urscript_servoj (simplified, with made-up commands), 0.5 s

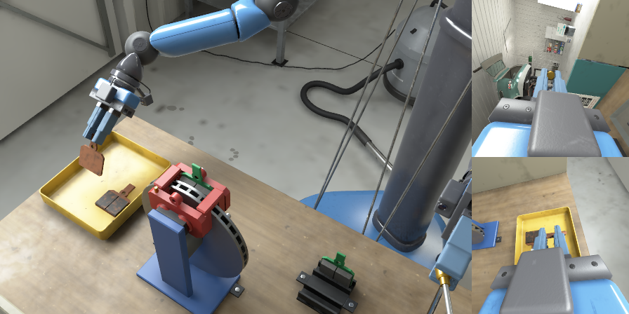R joints 18 24 59 50 -47 -66, 714 -290 918, 76 34 -55, 41 -91 0, 17. L joints 30 -9 134 14 -36 -101, 514 430 1227, 93 37 0, 0 0 -100, 14. Torso joints 774. Base. Camera 860 550 1727, -35 -57 -74, -85 52 0
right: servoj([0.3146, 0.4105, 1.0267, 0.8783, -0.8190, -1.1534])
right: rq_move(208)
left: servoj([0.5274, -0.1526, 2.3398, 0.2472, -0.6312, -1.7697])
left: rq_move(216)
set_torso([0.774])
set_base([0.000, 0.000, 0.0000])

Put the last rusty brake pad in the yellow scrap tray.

right: servoj([0.3312, 0.4887, 0.7281, 1.1162, -0.7020, -1.4642])
right: rq_move(255)
left: servoj([0.5282, -0.1541, 2.3410, 0.2483, -0.6295, -1.7705])
left: rq_move(254)
